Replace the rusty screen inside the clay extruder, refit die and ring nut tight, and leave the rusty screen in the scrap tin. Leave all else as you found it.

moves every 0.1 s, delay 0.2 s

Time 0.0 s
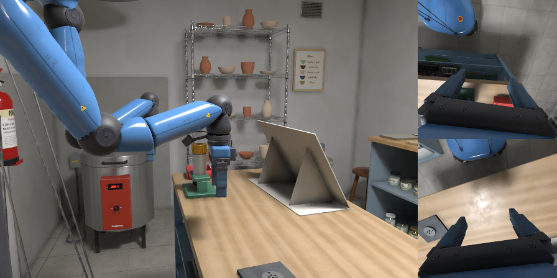C510 R505577462500600500491500600094e439529420 L440577567500600500491500600094e393543507

hold
B502500500
B506500501
B512500502
B519499504
B524499505
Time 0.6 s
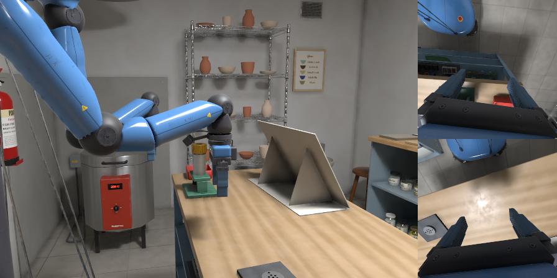C510 R507577463500600500491500600094e441529420 L441577567500600500491500600094e395543507

B529500505
B532500505
B533499506
B534499506
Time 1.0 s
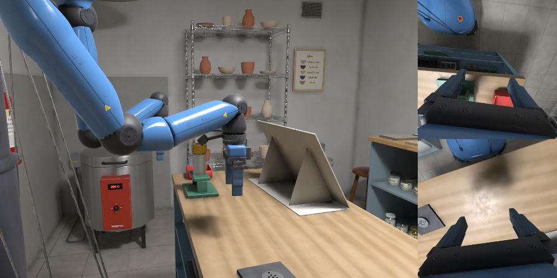C510 R520577466500600500489500599094e454529422 L452577569500600500489500599094e406543508

B534499506
B532499506
B530500506
B526500505
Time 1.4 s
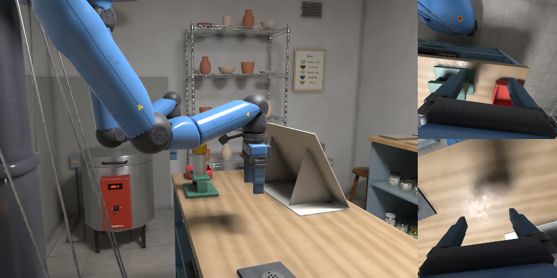C510 R536577470500600500487500599094e469529425 L466577572500600500487500599094e420543510

B521500504
B516499503
B510500501
hold
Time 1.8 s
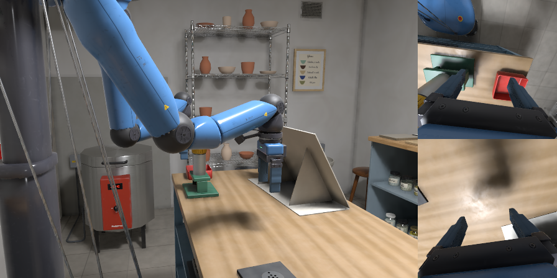C510 R544577473500600500486500599094e479529427 L473577574500600500486500599094e429543511

hold
hold
hold
hold
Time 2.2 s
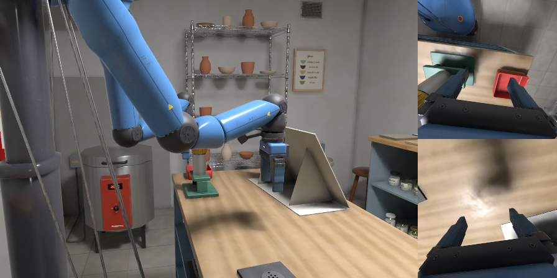C510 R544577473500600500486500599094e480529427 L473577574500600500486500599094e430543512

hold
R493494509500498500500 L496494500502497497497
R484487520500496500500 L490488500503494494492
R477481529500494500500 L484482499504492492500
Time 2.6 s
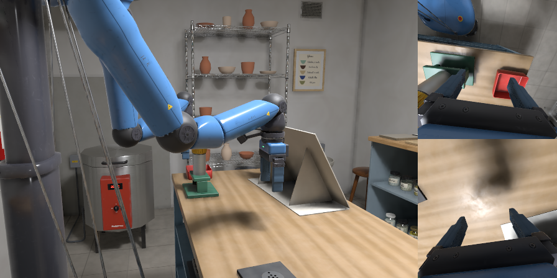C510 R543575476500600500484500599094e479529427 L473575574503600502483499599094e429543511

R472477535500492500500 L480478500504490490487
R470475538501492499500 L480477501504489489500
R471477539501492499500 L481478500505489490495
R472479540502492499500 L481477500505489490500
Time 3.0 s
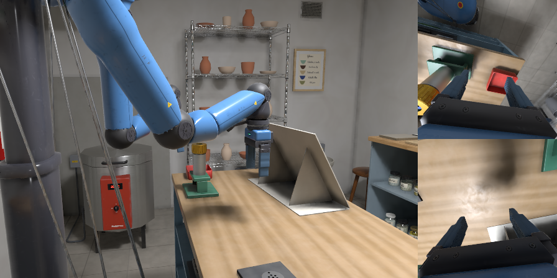C510 R532567489501600500474500597094e476528434 L465567574516598508470497595081e425543504

R471481540503492499500 L481477500505489490496
R469484540502492499500 L483479500504491491500
R471486538501492499500 L488486500503494494500
R482492524501495500500
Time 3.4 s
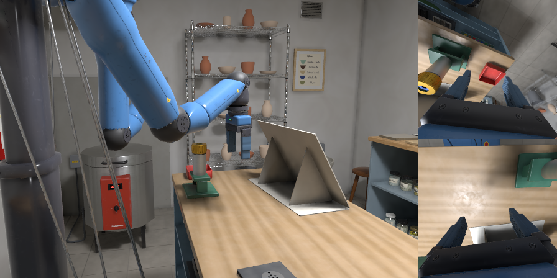C510 R519558507503600503463498593094e473525443 L457557574528594519455496589072e423542496

R494497509
hold
hold
hold
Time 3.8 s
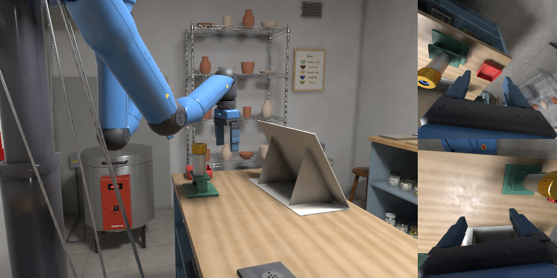C510 R515556513503600504459497591094e472523447 L456556574530593520453496588072e423542495

hold
L498499500
hold
hold
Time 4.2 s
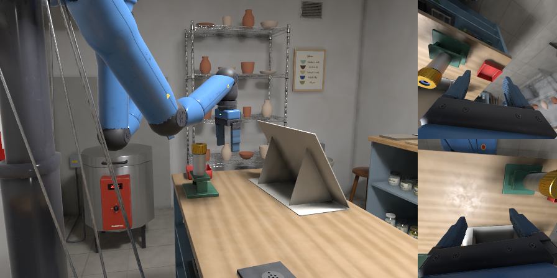C510 R515556513503600504459497591094e472523447 L456556574529593520453496588072e423542495

hold
hold
R500498499 L500498500
R500492500e500492500 L499492500e500492500
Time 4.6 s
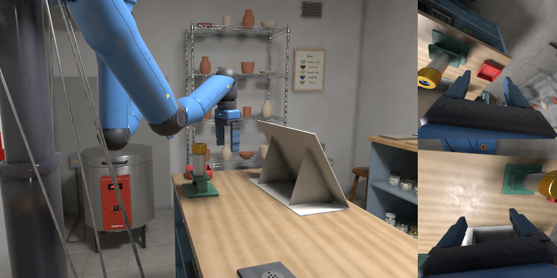C510 R515556513503600504459497591094e472523447 L456556574529593520453496588072e423542495

R500487500e500486500 L499487500e500486499
R499488500e500487500 L500488500e500486499
R499495499 Le500494499
hold
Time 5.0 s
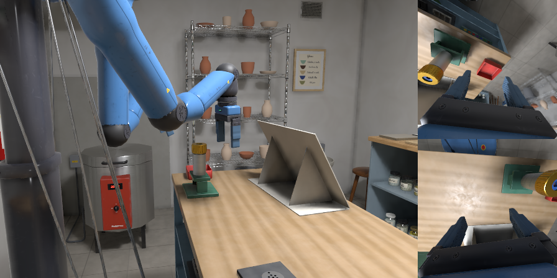C510 R515552513503600504459497591094e472519447 L456551574529593521453496588072e423538495

hold
L500499500
hold
R500499500 B500500501
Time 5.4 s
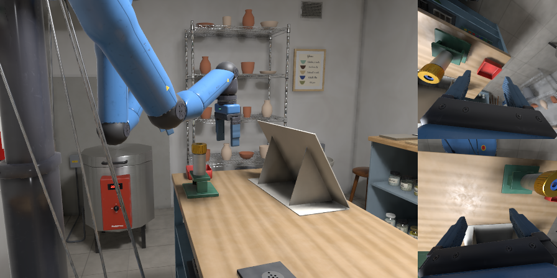C510 R515552513503600504459497591094e472519447 L456551574529593520453496588072e423538495

B498501507
B495503518
B492506531
B490508543
B487509553
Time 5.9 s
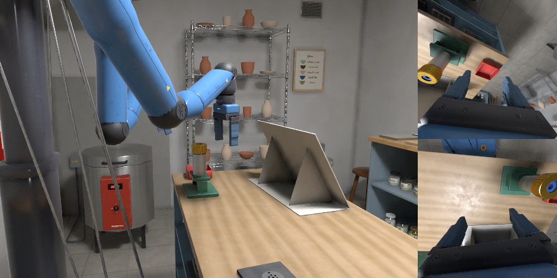C510 R512552517502600505455497589094e470518451 L450551576528593522449495586072e419538497

B485510562
B483511569
B483512572
B482512575
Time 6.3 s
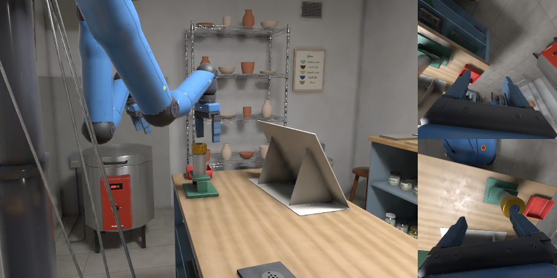C510 R488552539501600505438497579094e462518465 L416552585524593527433496574072e403538500

B482512575
B482512572
B484511566
B486510559
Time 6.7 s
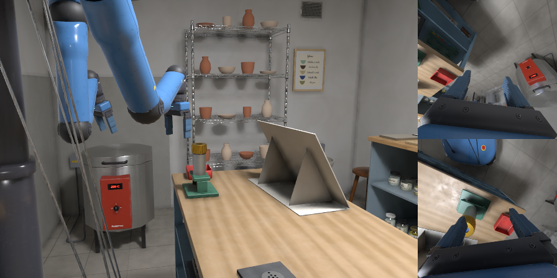C510 R461552556501600505424497565094e448518479 L381551586518593531420496560072e383538500

B488508550
B491506538
B494504526
B497503514
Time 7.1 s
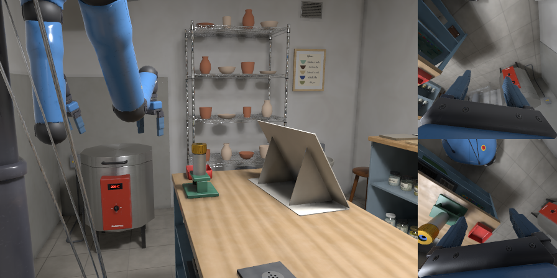C510 R434552565500600505413497550094e438518487 L350552581512593534410496544072e370538498

hold
hold
hold
hold
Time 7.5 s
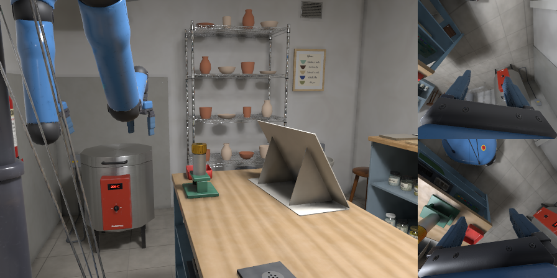C510 R430552567500600505412497548094e436518488 L346551580511593534409496542072e368538497

hold
R500499498 L500500502
R507498493503503499500 L504500512500503501500
R516497488506506499497 L510500525499507502503
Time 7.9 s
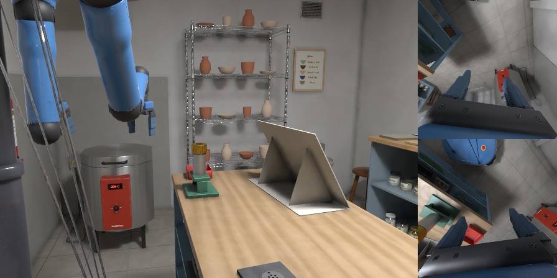C510 R431552566499600505412497548094e436519488 L346551580511593534409496542072e368538498

R524495481509509498500 L519499535499510502500
R530494476510512498495 L527499537499512502504
R534493472510514498500 L539500523500514503500
R535492470510514497500 L549500505501514503500
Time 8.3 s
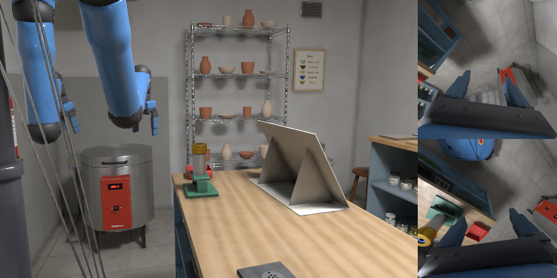C510 R440550558503598518419492558089e439527476 L354552594513594531416494554076e363538510

R537492467509515496500 L553500491501514503500
R538491466508515497496 L552500483500514502503
R538491466508515497500 L551500479500514502500
R538492466507516496500 L551501479500513502500
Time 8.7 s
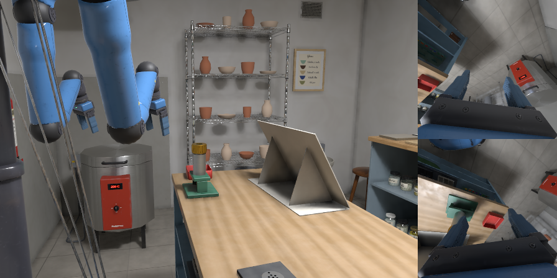C510 R454547546512595528432487572085e442534460 L374552593514595529428490569079e363538508

R539492466505516496500 L551502480500513501500
R540492466505516497496 L551501480500514501503
R539492466504515497500 L550501479501514501500
R539492465503515496500 L551501479501514500500
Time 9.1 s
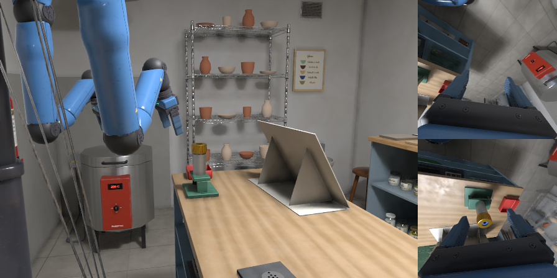C510 R473542529525591534452481585081e443537447 L399552583516595526446487583082e363538505

R539492464503516497500 L551501478500514500500
R539492463502516497496 L551500479500514500504
R539492464501516497500 L551500480500513500500
R539492464501516498500 L551501479499513500500
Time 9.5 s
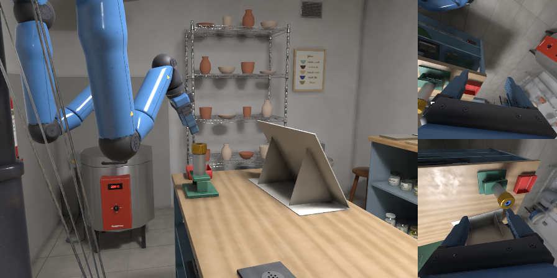C510 R488539515535588532469478593077e443538438 L418553575519595523462485591086e365538509

R539492464500515498500 L551501479499514501500
R539492463500515498496 L551501479499514501503
R539492463501516498500 L551501479498514502500
R539492464502516498500 L550501479498514503500
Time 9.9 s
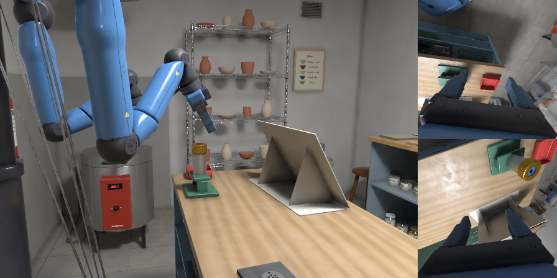C510 R504535499544586524491477597073e444538436 L440553566522596519482485597089e374538515

R537492465502515498500 L550501479498514504500
R534492468502513499497 L550501479497514504503
R526494476502510499500 L549500479497514505500
R518496484501507499500 L548500479497513506500
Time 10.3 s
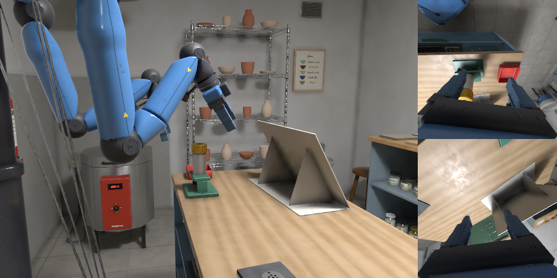C510 R522532481551585516514473595070e447538437 L465554555519598511506488599092e390534519

R509498492 L547501480497513507500
R503499498 L543501482497512507500
L532500486498509505500
L521500491498506503500
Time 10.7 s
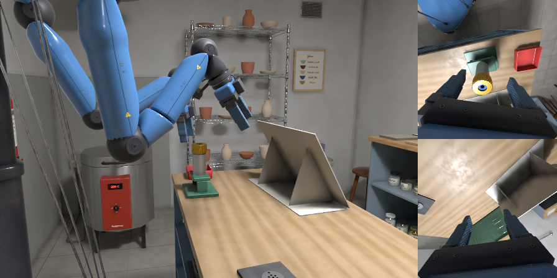C510 R527531477552584514520472594070e449538437 L486555546509599504526494596092e409525522

L510500495499504502500
hold
hold
hold
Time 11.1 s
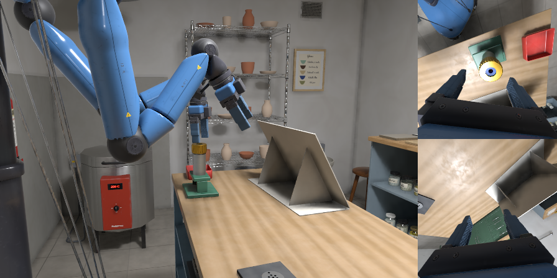C510 R527531477553584513520472594070e449538437 L491555544505600502532496595092e415521522

hold
hold
hold
hold
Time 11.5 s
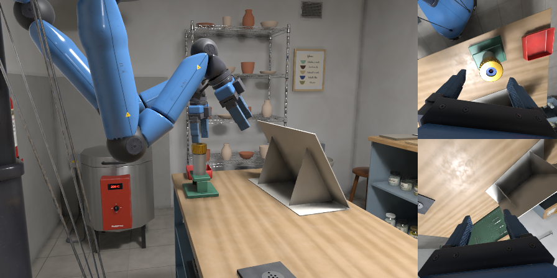C510 R527531477553584513520472594070e449538437 L491555544506600502532496595092e415521522

L500499501
hold
hold
L500500500
hold
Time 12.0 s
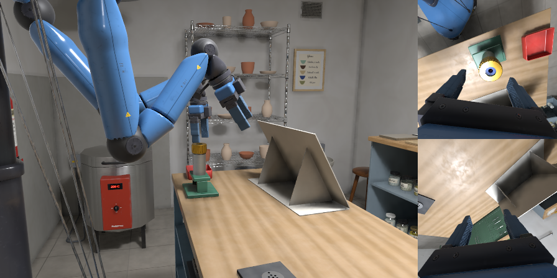C510 R527531477553584513520472594070e449538437 L491555544506600502532496595092e415521522

L500500500
L499502502500503501500
L497504504499507502500
L496506505499509504500
L495508504499510504495
L497513503499506503500
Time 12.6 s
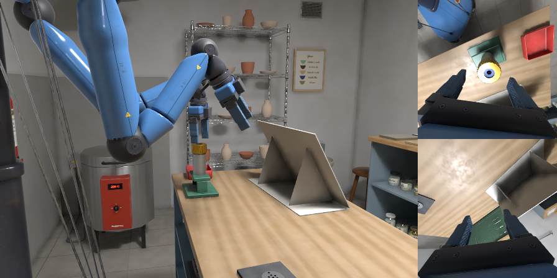C510 R527531477553584514520472594070e449538437 L490556546503600501540498592092e415520523

L498518502500502501489
L499518501
L499515500
L500508500
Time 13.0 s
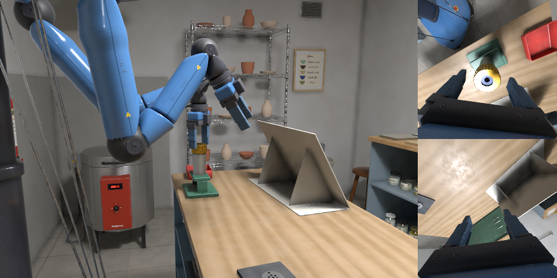C510 R527531477553584513520472594070e449538437 L490563547500600500545500589081e415521523

L500502500
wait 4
L500500499500500500460
L500500499500500500460
L500500500500500500460
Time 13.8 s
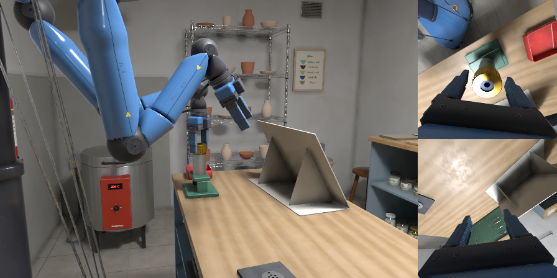C510 R527531477553584513520472594070e449538437 L489565546500600500545500589081e414521523

hold
L500500500500500500460
L500499500500500500460
L500500500500500500490
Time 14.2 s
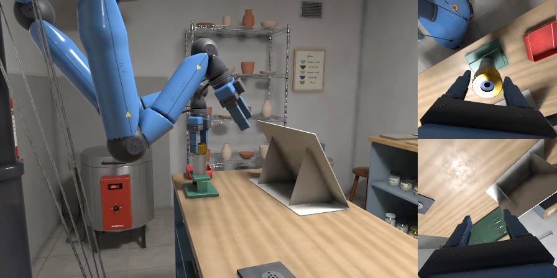C510 R527531477553584513520472594070e449538437 L489566546500600500545500589059e414521523

L500500500500500500490
L500500500500497500490
L500500500500478500500
L500499500500458500500
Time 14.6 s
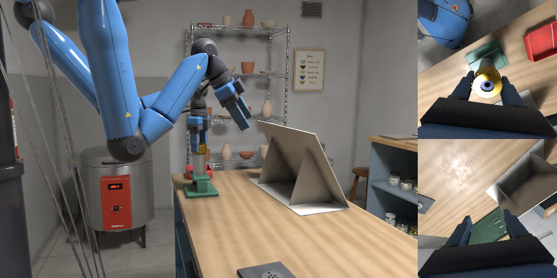C510 R527531477553584513520472594070e449538437 L489566546500600500544500590059e414521523

L500499500500449500500
L500499500499447500500
L500499500499447500500
L500499500499447500500
